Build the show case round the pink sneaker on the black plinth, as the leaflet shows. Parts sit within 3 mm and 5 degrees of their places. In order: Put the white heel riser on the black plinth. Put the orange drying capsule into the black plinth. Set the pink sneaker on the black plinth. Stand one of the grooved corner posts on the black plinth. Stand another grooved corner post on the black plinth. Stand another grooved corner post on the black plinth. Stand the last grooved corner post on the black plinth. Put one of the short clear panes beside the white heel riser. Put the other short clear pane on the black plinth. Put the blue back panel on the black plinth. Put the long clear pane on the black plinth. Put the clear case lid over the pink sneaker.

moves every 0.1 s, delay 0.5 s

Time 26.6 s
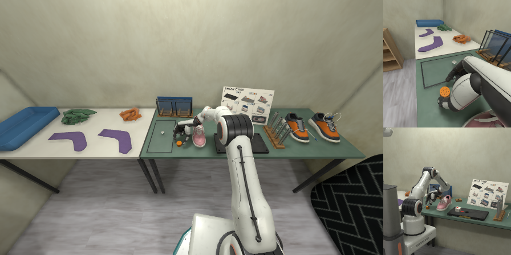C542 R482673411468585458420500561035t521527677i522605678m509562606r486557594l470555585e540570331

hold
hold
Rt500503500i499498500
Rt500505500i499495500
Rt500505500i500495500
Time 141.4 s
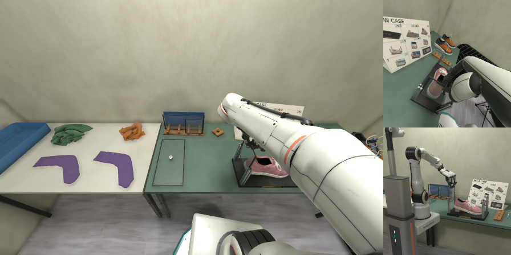C542 R577618355508599509600492501000t521559675i532577677m509576677r486561579l469559572e548529244

R500523499
R501520499
R501515499
R500509499
R500503499
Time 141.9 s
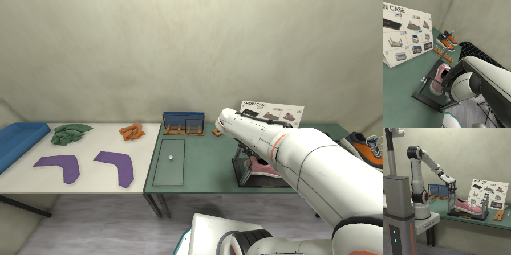C542 R576632355508599509600492501000t521559675i532577677m509576677r486561579l469559572e548528249

hold
hold
Rt501517494i499491497m499491496
Rt501500500i500499500m500499500
Rt500499500i500501500m500501500
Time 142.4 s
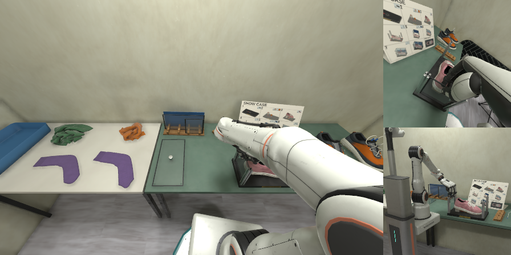C542 R576641355508599509600492502000t521559675i532577677m509576677r486561579l469559572e547528254

Rt500499500i499502500m500502500
Rt500499500i500502500m500502500
Rt500498500i500503500m500502500
Rt500493500i500506500m500506500r500497504l501497503
Rt500493500i501505500r500496505l500498504
Ri501502500r500497509l501498508
Rr500499507l501499506
